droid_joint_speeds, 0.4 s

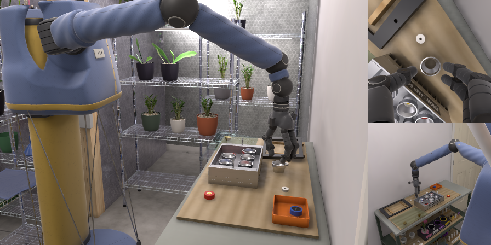R joints 102 20 -129 71 -60 20 -169, 947 -194 80, 0 -1 -100, 67 -74 1, 54, tips 0 -39 176, 15 38 178, -15 38 178. Torso joints 752. Base. Camera 871 -1510 551, -21 94 -26, 98 22 -1

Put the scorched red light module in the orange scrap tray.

[0.21, 0.20, 0.12, 0.59, -0.10, -0.16, 0.31, 0.64, 0.000, 0.000, 0.000, 0.000, 0.000, 0.000, 0.000, 0.000, 0.000, -0.001, 0.000, 0.000, 0.000]
